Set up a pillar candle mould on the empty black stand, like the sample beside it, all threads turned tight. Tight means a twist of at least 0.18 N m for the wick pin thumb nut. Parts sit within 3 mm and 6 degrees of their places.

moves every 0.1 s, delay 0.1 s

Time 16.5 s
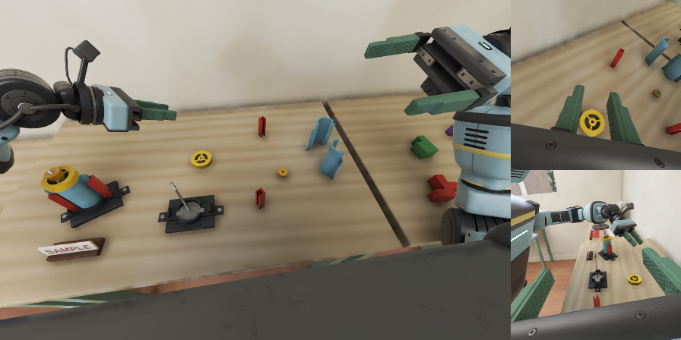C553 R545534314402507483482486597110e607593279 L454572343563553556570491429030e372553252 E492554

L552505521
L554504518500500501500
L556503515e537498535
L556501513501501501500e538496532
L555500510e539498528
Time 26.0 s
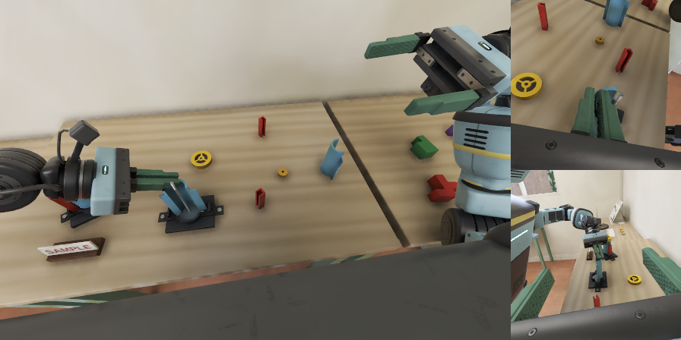C553 R545534314402507483482486597110e607593279 L459583301577553535539502408006e361549229 E492554

hold
L500500500500500500510
L500500500500500500507
hold
hold
L500499500
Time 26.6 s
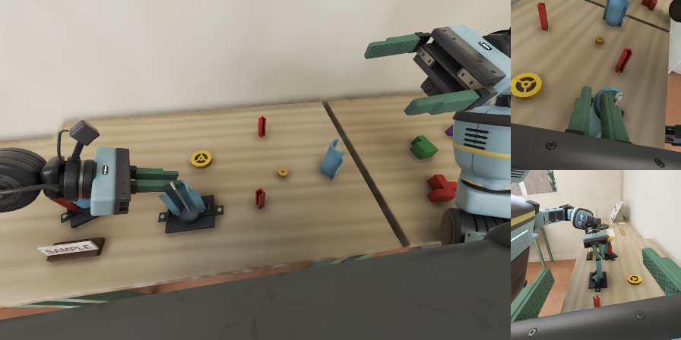C553 R545534314402507483482486597110e607593279 L459583301578553535539502408013e361549229 E492554

L500494500
L498487499
L486483497
L476483495
L481489496
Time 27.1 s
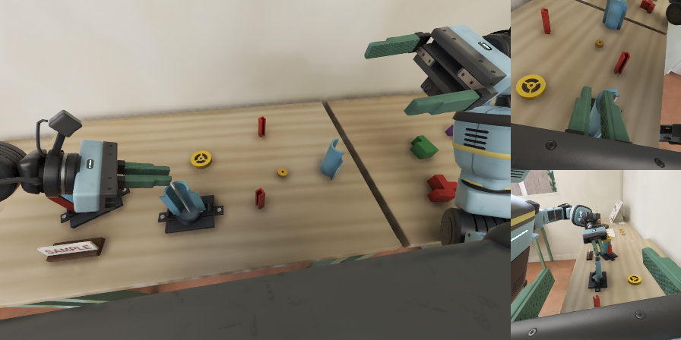C553 R545534314402507483482486597110e606593278 L454577300577553535540502408013e359547224 E492554

hold
hold
hold
L500500500
hold
R500505502500501499460 L494496499500499500500
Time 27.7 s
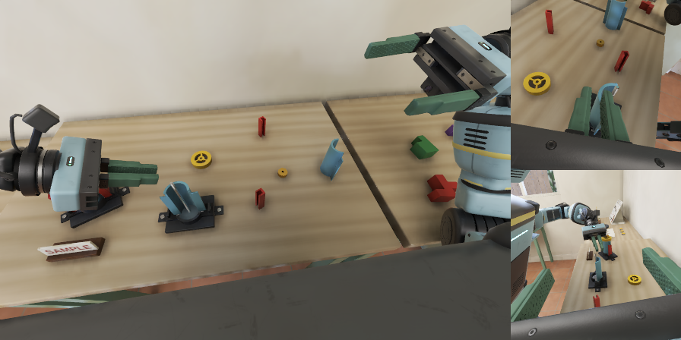C553 R545534314402507483482486597110e607593279 L452576300578553535539502408013e359546222 E492554

R501515505500503498460 L485490499500496500500
R501525507499510495460 L471483500500490500500
R502531509498518490460 L457477504499481500500
R503534510497524486468 L448474507499474501500
R504535510495526485500e520504469 L445475509499472501500
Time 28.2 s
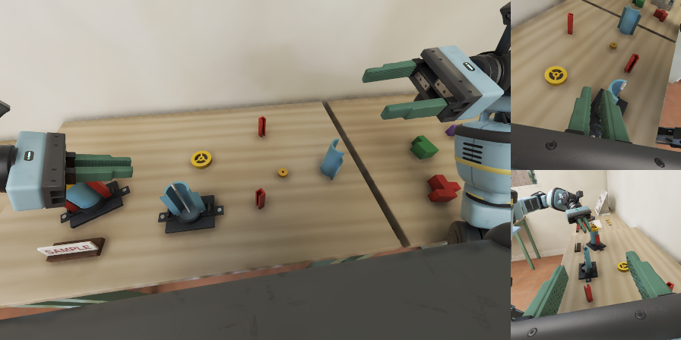C553 R546546318402518503501489599058e613597268 L437568300568553550558501419013e357542206 E492554

R504535509494526486500e517503471 L444476511499472500500
R504535509493526486500e515501474 L443476512498472500500
R504535508491525487500e513499479 L445478511498474500500
R505536508490526488500e511497484 L449480510499476500500
R504534507490525490500e507497491 L459484508499481500500
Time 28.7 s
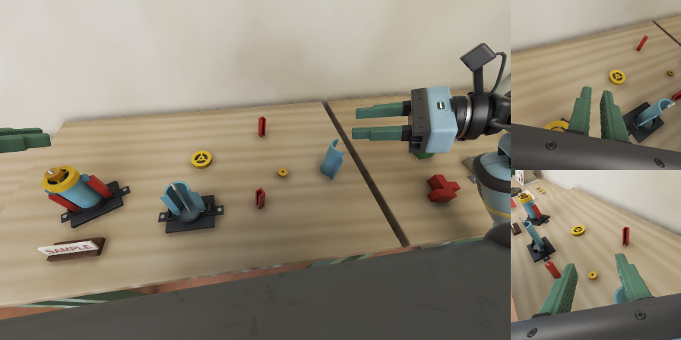C553 R548566323422545542546496589048e621597255 L406555305535555576591500458013e358539193 E492554

R503530506490523491500e503497499 L469487505500488500500
R501526506491518493500 L481491503500494501500
R499521505494511496500 L492497502
R499514504497505498500 L499500501
R500506502 L501500500500500500500
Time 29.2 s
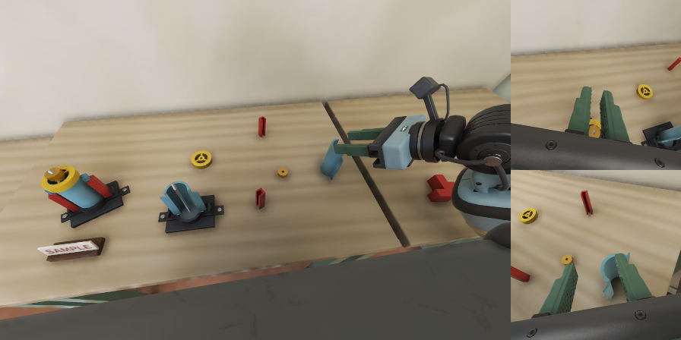C553 R548580326445561557572500570048e621597255 L394550307522556580596500473013e359539192 E492554

hold
hold
hold
R500505502500500500480
R500510504
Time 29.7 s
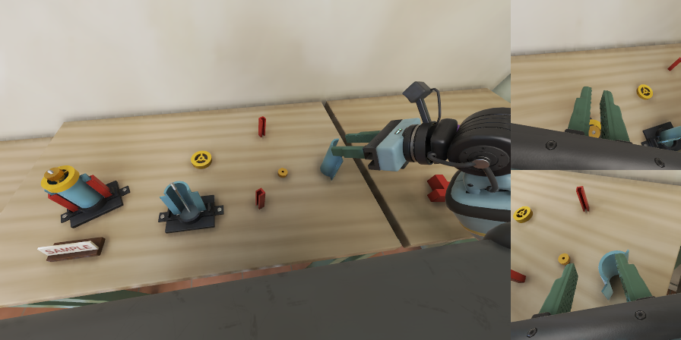C553 R548581327445562557572500569046e621598255 L395549307522556580596500473013e359539192 E492554

R499512504500500501500
R497510504
R496508503
R497506503
hold
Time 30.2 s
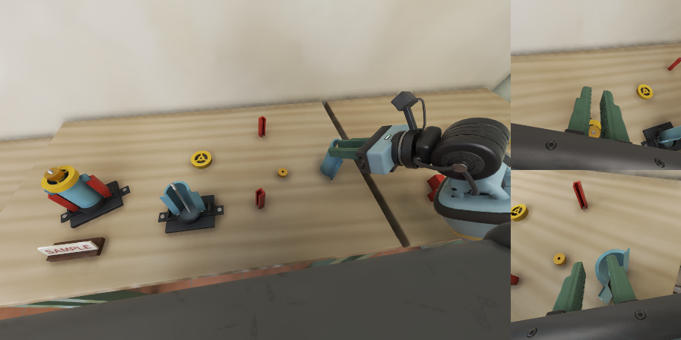C553 R547586329445561557572500569028e619600253 L395549307522556580596500473013e359539192 E492554

hold
hold
R500500500500500500472
hold
hold
hold
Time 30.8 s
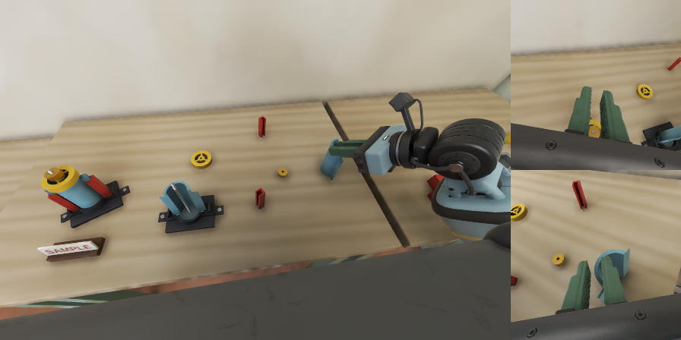C553 R547587329445561557572500569006e619600253 L395549307522556580596500473013e359539192 E492554

hold
hold
R498495497500499500500
R494485491500497500500
R486474482500490500500
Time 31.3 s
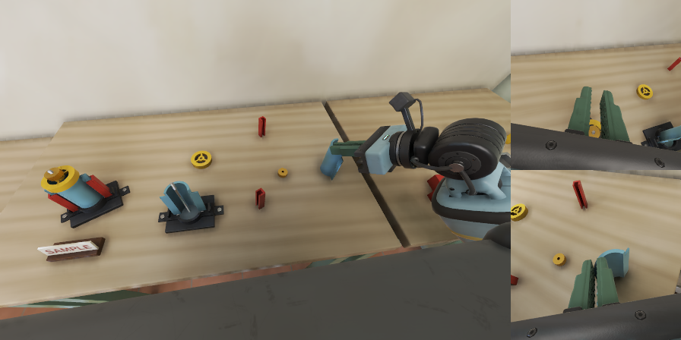C553 R546585328444561556571501570005e619599254 L395549307522556580596500473013e358539192 E492554

R476467471500480500500
R468466464500474500500
R462469461500473500500
R458473462500472500500e481490540
R455477463500472501500e470493542
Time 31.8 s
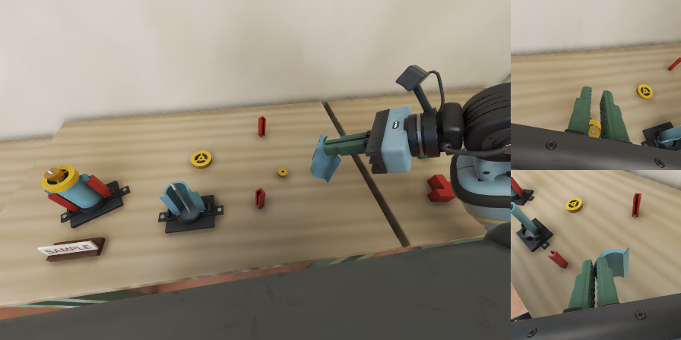C553 R531568310427562530539500592005e616591272 L395549307522556580596500473013e358539192 E492554

R453481464500472501500e462494542
R450485466499472500500
R448491470499472500500
R446496474500472501500
R446502478500473501500
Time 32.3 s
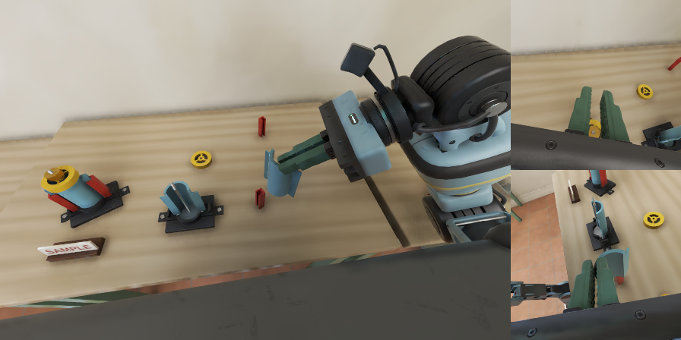C553 R504561292422561489487501599005e591588292 L395549307522556580596500473013e358539192 E492554

R446507483500473500500
R447513488500473500500e442501511
R449519494500473500500
R453523499500475501500
R459524503500477500500
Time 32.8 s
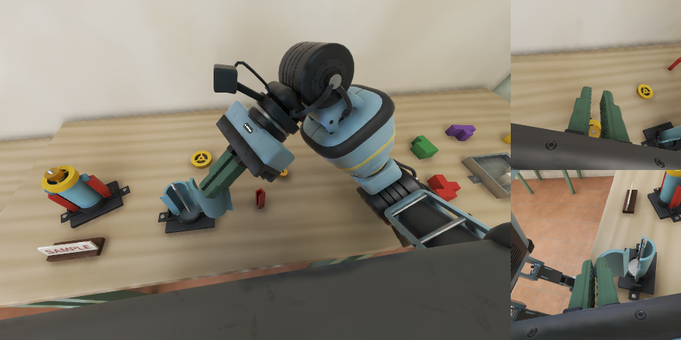C553 R476567285438561451439502579005e561587298 L395550307522556580596500473013e359539192 E492554

R469523506500482500500
R480520509500489500500
R490513508500495500500
R497506504
hold
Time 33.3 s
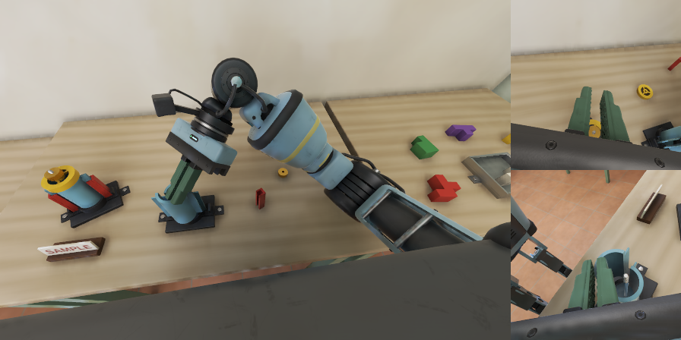C553 R463577288452561437422502562005e550585297 L395549307522556580596500473013e359539192 E492554

hold
hold
R500500501500501500500
R501501503
R502502505500502500500
R502503506500502500500
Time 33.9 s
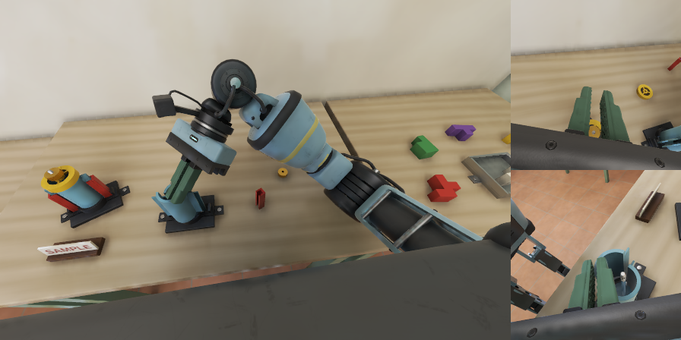C553 R464578289451561438423502563005e551585298 L395549307522556580596500473013e359539192 E492554

R501502505500502500500
R500501505
R499501505
R499503504
R500505502
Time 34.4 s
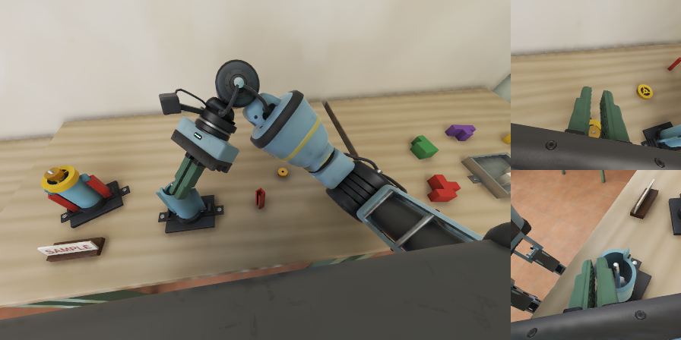C553 R464579291449561439424502565005e551585298 L395549307522556580596500473013e359539192 E492554

R500506500
R500506500
R500506499
R500505499
R500505499
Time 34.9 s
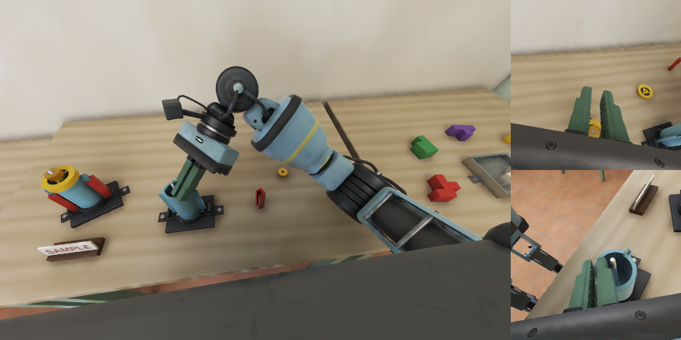C553 R464582291449561439424502565005e552587297 L395549307522556580596500473013e359539192 E492554

R500505499
hold
R500500500
hold
hold
hold
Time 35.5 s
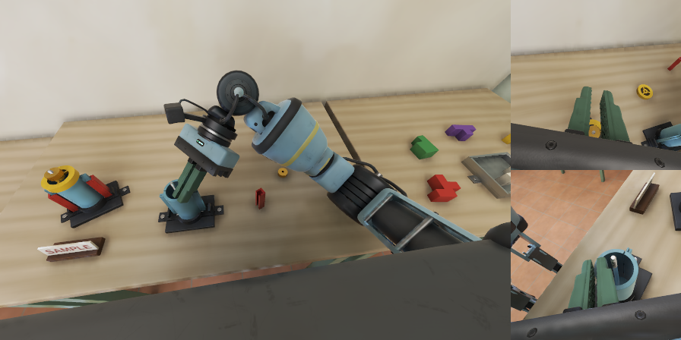C553 R464583291449561439424502565005e552587297 L395549307522556580596500473013e358539192 E492554

hold
hold
R500500500500500500510
R500500500500500500507
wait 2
R500498500
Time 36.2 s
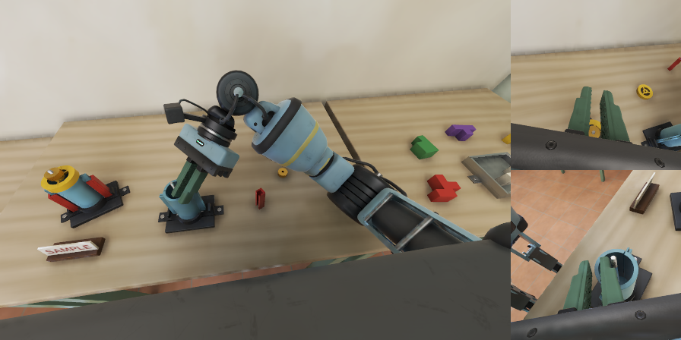C553 R464583291449561439424502565012e552587297 L395549307522556580596500473013e359539192 E492554

R500492500
R503486503
R512482510
R516485514
R511491509
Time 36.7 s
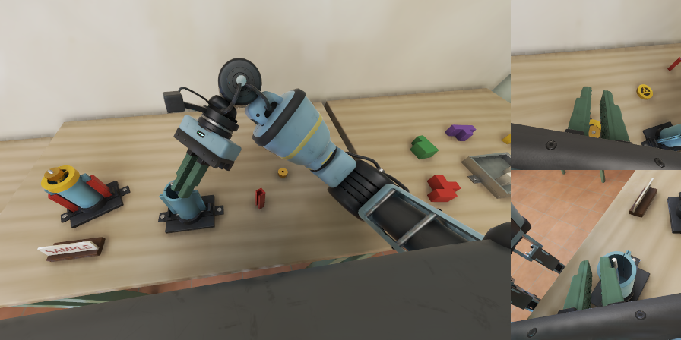C553 R467576294449561439424502565012e554583299 L395549307522556580596500473013e359539192 E492554

R503498502
hold
hold
hold
hold
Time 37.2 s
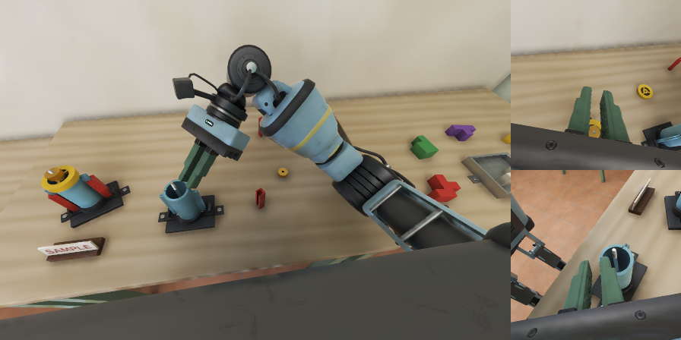C553 R469575295449561439424502565012e554583300 L395549307522556580596500473013e358539192 E492554

Re506493505
Re515483511
Re519476513
R501500500e518475512
Re517474511
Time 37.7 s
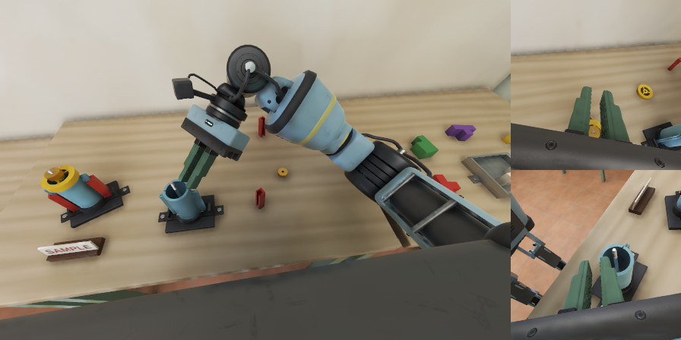C553 R468575295449561439424502565012e562574305 L395549307522556580596500473013e358539192 E492554

R500501500e515473510
Re513472509
R501501500e511471508
Re509471507
Re508475505
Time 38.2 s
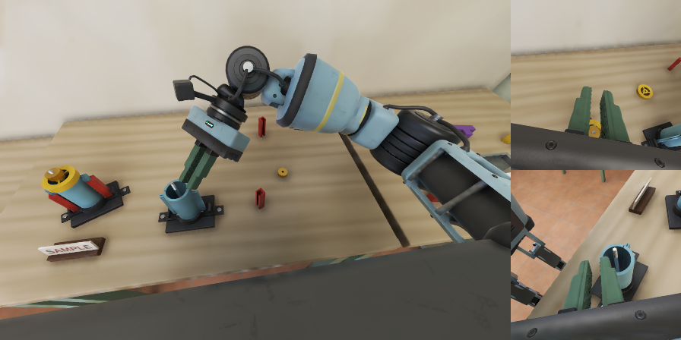C553 R469575295449561439424502565012e568561309 L395550307522556580596500473013e358539192 E492554

R500501500
R500499502500500499500
R500501500
hold
hold
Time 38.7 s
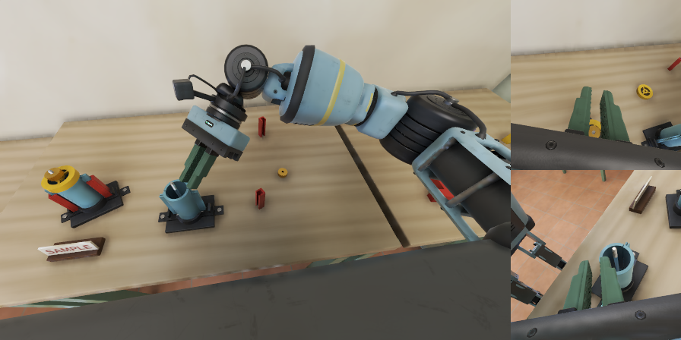C553 R468576295450562439424503565012e569555310 L395550307522556580596500473013e359539192 E492554

R511496506500501500533
R523494512500502500500
R538500515501506501500e541499494
R550509515501509501500e556503488
R556517513501510500500e561507481
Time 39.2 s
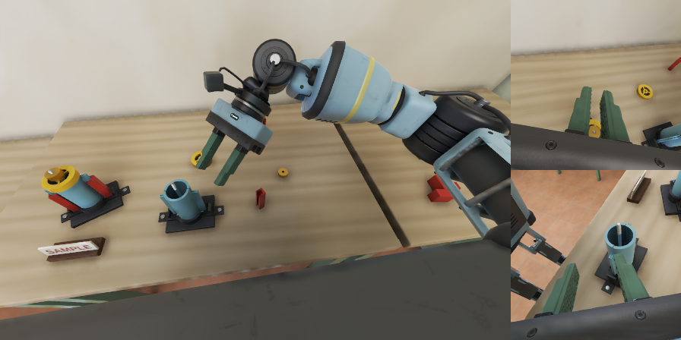C553 R484576301444562444430501571045e586555307 L395549307522556580596500473013e359539192 E492554

R554522510501510500500e557509476
R548525507501510500500
R539526504501508500500
R525525500501505500500
R511521497500503500500
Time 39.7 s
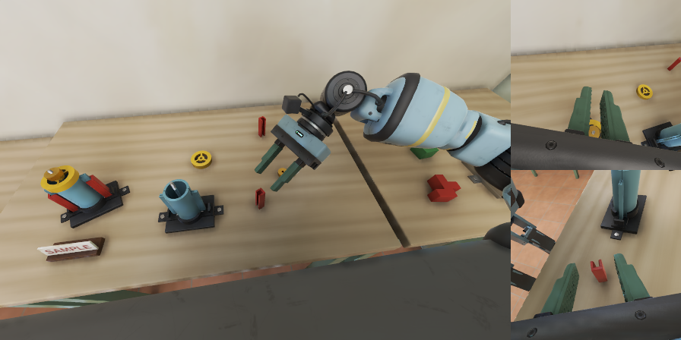C553 R507589305436563456442499582045e610560295 L395549307522556580596500473013e358539192 E492554

R503512497
hold
hold
hold
R494506501500498499489
R489511500500496499500
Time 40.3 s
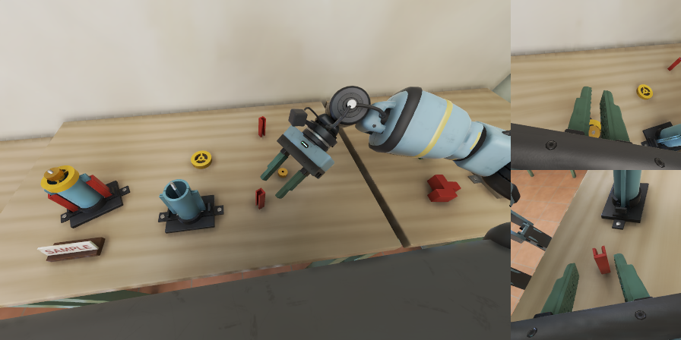C553 R508592304436563456443500582045e610562295 L395549307522556580596500473013e358539192 E492554

R488513498500496499500
R490512495
R493510495500500500500
R495507496
R497504498
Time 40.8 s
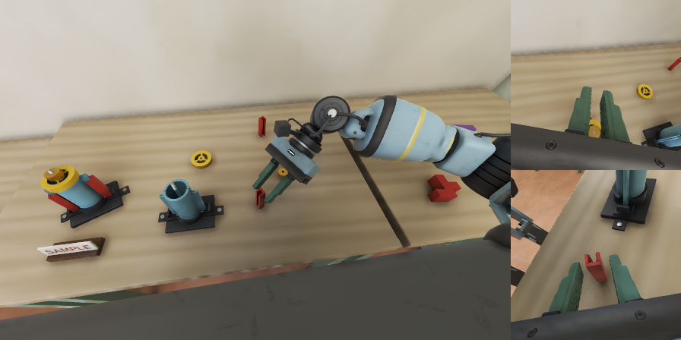C553 R503598303438563453440500580034e606565296 L395549307522556580596500473013e358539192 E492554

hold
hold
hold
R500500500500500500466
hold
hold
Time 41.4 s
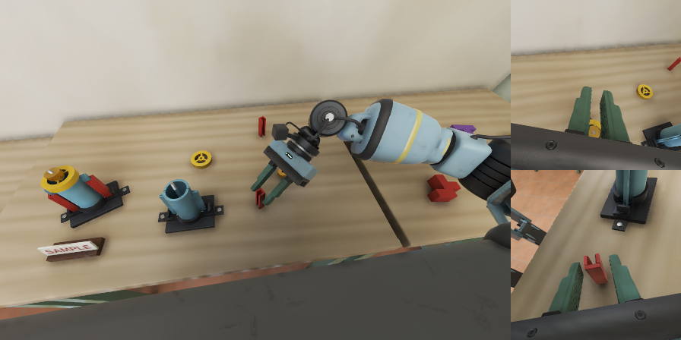C553 R502599302438563453440500580024e606566296 L395549307522556580596500473013e359539192 E492554

hold
hold
hold
R499494499500501500500
R496483499500502500500
R487471499500507500500e500484505
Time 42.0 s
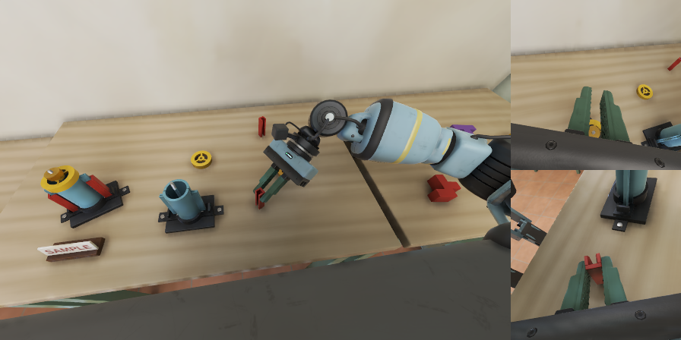C553 R502597302438563454441500580016e606564297 L395549307522556580596500473013e358539192 E492554

R476462497500515500500
R467458496501519500500
R462458495500520501500
R461464495500520501500
R462472495500519500500
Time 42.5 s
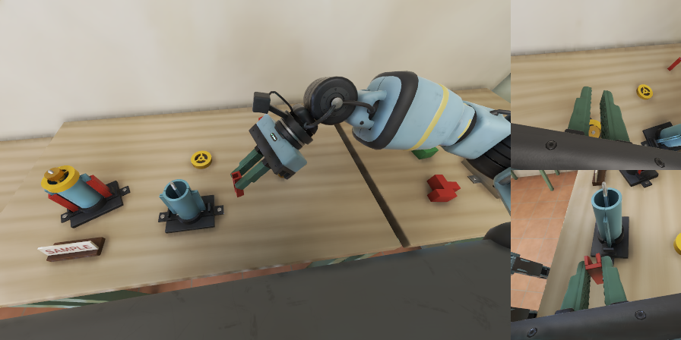C553 R486576300427563474467500594016e600552303 L395550307522556580596500473013e358539192 E492554

R466482495500515500500
R473495496500509500500e478487510
R484502498500504501500e486495505
R494502500
hold
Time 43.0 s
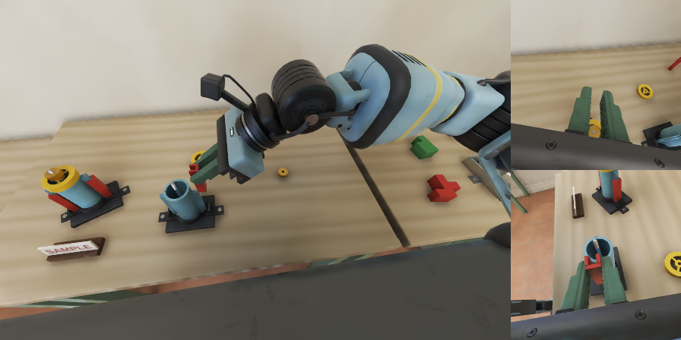C553 R472571298423563489485499599016e590546307 L395550307522556580596500473013e359539192 E492554

hold
hold
R499501500
R497502500499501499500
R495503500
R495503500500501500500
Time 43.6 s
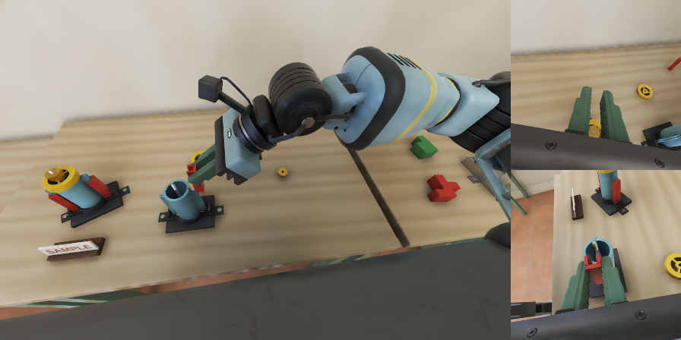C553 R471572298423563489486500599016e589546308 L395550307522556580596500473013e358539192 E492554

R495503500
R496503500500501500500
R498504500
R499505500
R500506500
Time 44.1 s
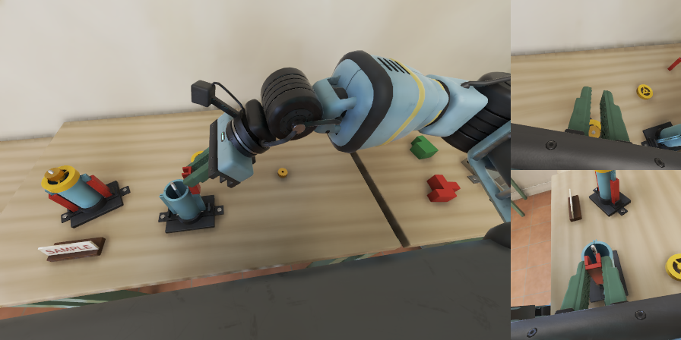C553 R469574298423563490487500599016e587547308 L395550307522556580596500473013e359539192 E492554

R500506500
R500505500
hold
hold
hold
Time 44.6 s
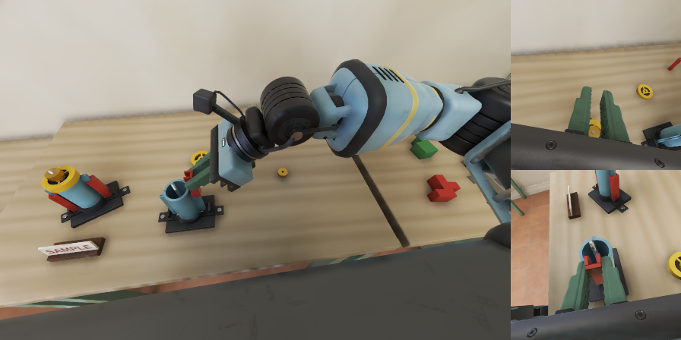C553 R469576298423563490487500599016e587548308 L395550307522556580596500473013e359539192 E492554

R500508499
R499517499501499501500
R499524499
R500527500
R500524500e501512498
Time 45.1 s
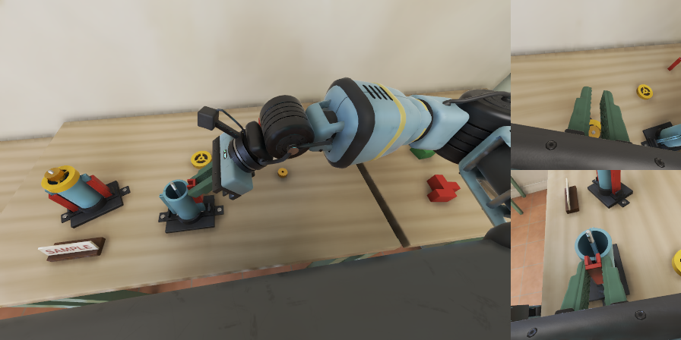C553 R468585297423563490486499599016e587554307 L395550307522556580596500473013e358539192 E492554

R500517500e500506499
R500509500
hold
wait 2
R500500500
R500501500500501500500
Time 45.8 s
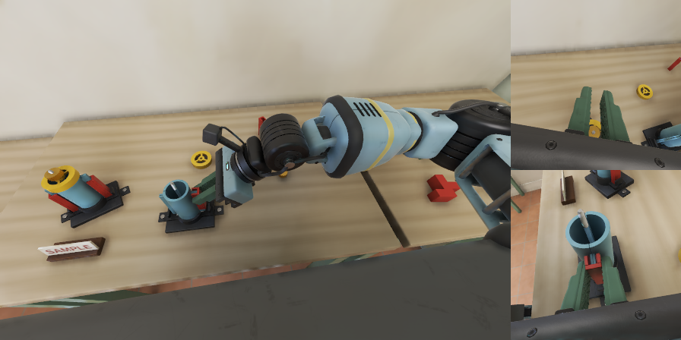C553 R468590297423563490486499599016e587556307 L395550307522556580596500473013e359539192 E492554

R501503500
R501505500
R500505500
R500506500
R500506500
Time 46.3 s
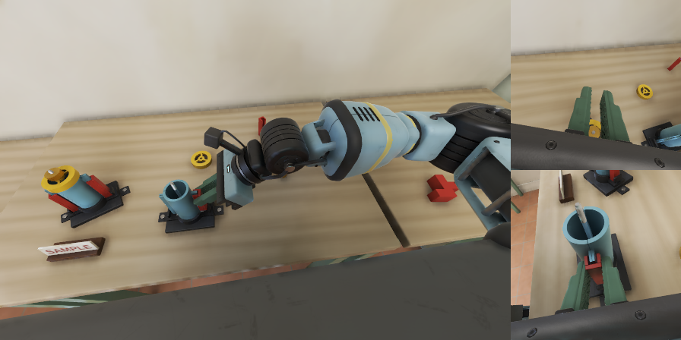C553 R469593297423563490487499599016e588557306 L395550307522556580596500473013e359539192 E492554

R500506500
R500505500
R500505500
R500505500
hold
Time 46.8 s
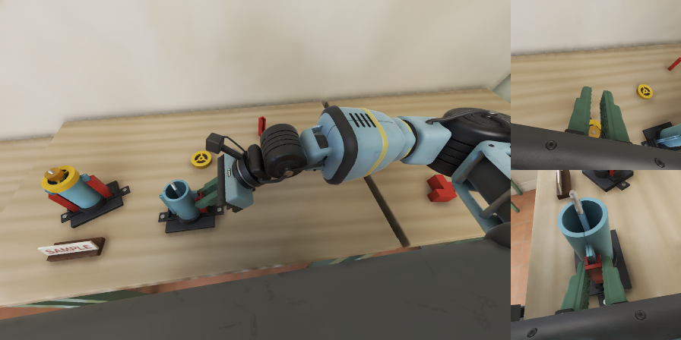C553 R469595298422562490487499599016e588559306 L395550307522556580596500473013e358539192 E492554

R500503499500500499500
R500500500
hold
R500500500500500500500
hold
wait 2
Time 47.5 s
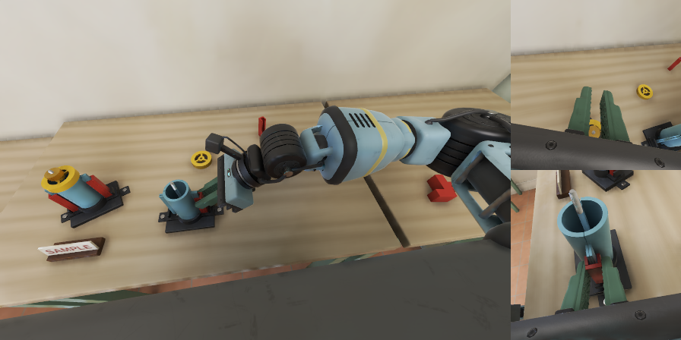C553 R469595297423563491487499599016e588559306 L395550307522556580596500473013e358539192 E492554

R500500500500500500518
hold
hold
hold
hold
hold
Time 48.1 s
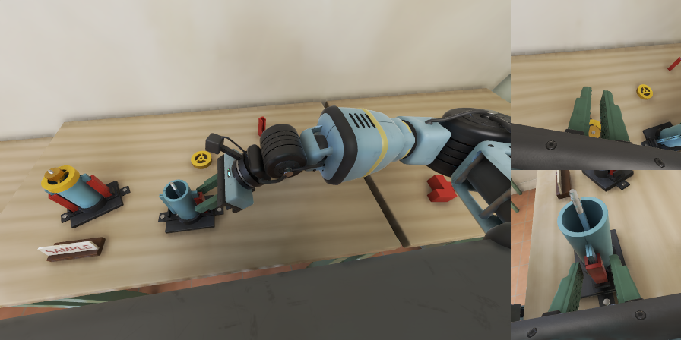C553 R469595297423563491487499599034e588559306 L395550307522556580596500473013e359539192 E492554

hold
R501499500500500499511
R507492503500502498500
R514484510500505496500
R522480525500512490500
R527480538500520484500
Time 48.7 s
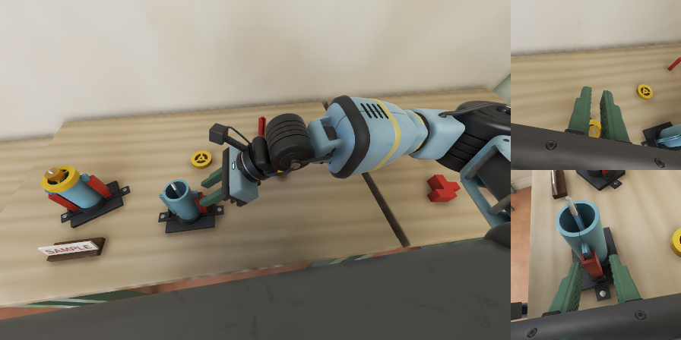C553 R474589303428569498496500600041e591553306 L395550307522556580596500473013e358539192 E492554

R528484546499523481500
R527490551497523481500e493468504
R526494552495523481500e489470504
R525496552494524482500
R524499553493524482500
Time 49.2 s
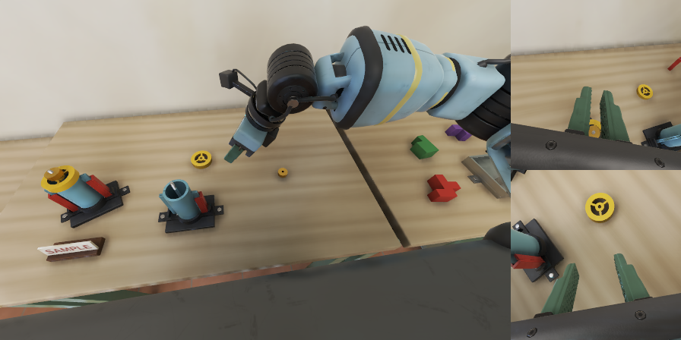C553 R489584330459590517540500592045e587537308 L395550307522556580596500473013e358539192 E492554

R523502552491523483500
R521502549490522485500
R520503546489522486500
R517505540490520488500
R514508535491517490500
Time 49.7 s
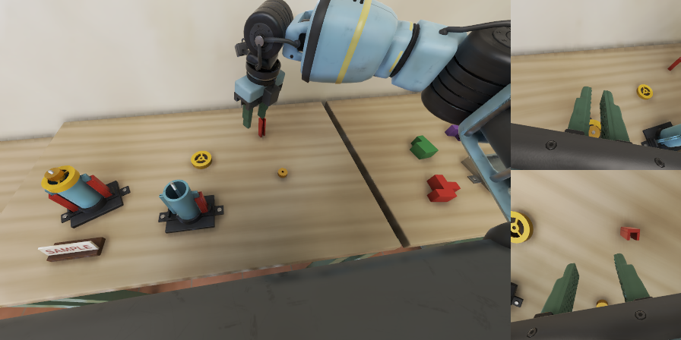C553 R500585356491599508573501568045e569533311 L395550307522556580596500473013e359539192 E492554

R512510529492513493500
R508512520495508496500
R505512512498505498500
R502507505
R500502502500500499500
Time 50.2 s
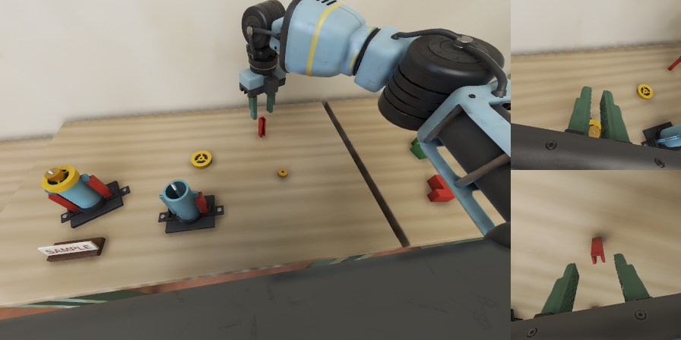C553 R503590365499600500583501556045e558536311 L395550307522556580596500473013e358539192 E492554

hold
hold
hold
R501507500501501501489
R501514501501503501500
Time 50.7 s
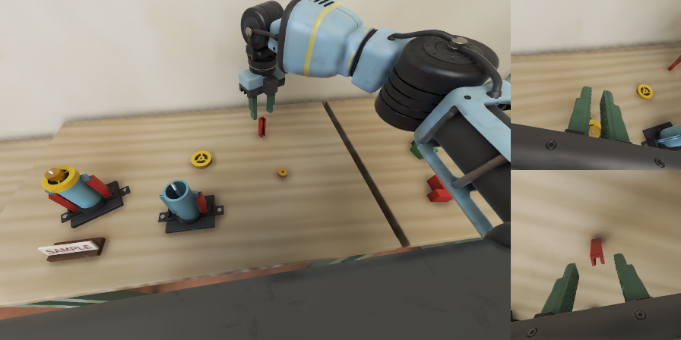C553 R503591365500600500583500556038e558537311 L395550307522556580596500473013e359539192 E492554

R501518501
R500516501
R500514500
R500510500
hold
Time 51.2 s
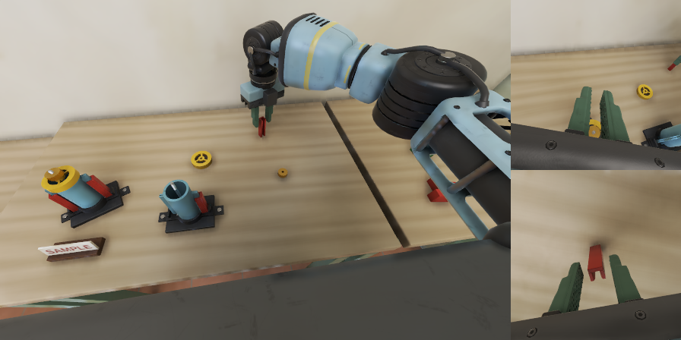C553 R504599366500600500584500554034e558541311 L395550307522556580596500473013e358539192 E492554

hold
R500500500
hold
R500500500500500500466
hold
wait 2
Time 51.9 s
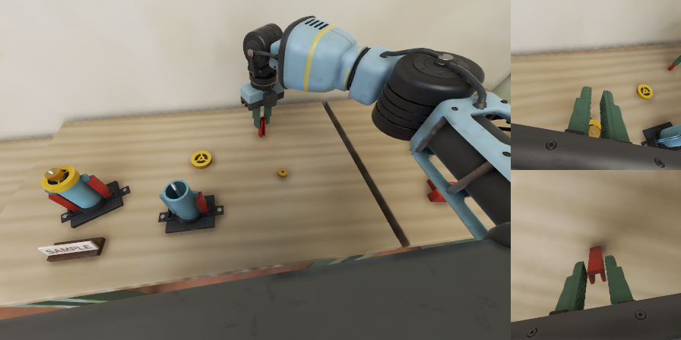C553 R504600366499600500584500554017e558541311 L395550307522556580596500473013e359539192 E492554

R500499499
R499494496
R498489493
R497491491
R497497491499500499500
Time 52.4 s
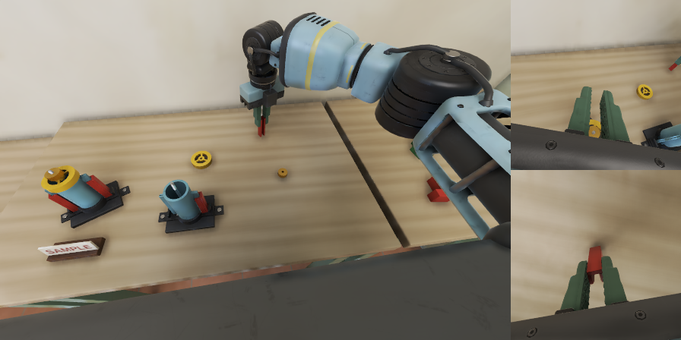C553 R503597364499600501584500554016e560539311 L395550307522556580596500473013e358539192 E492554

R498500494
hold
hold
hold
R500502500
R500504500
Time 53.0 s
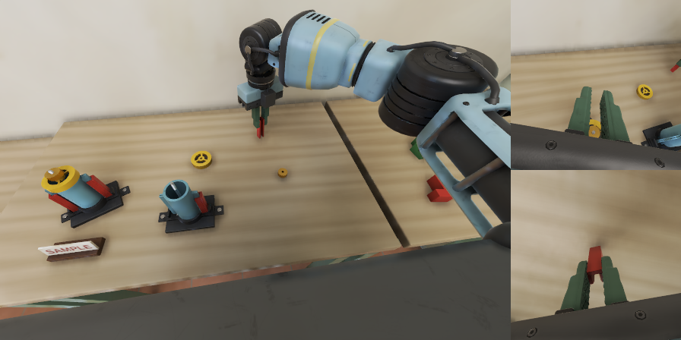C553 R502596361500600500584500554016e560539311 L395550307522556580596500473013e358539192 E492554

R500506500
R500506500
R500506500
R500505500
R500505500
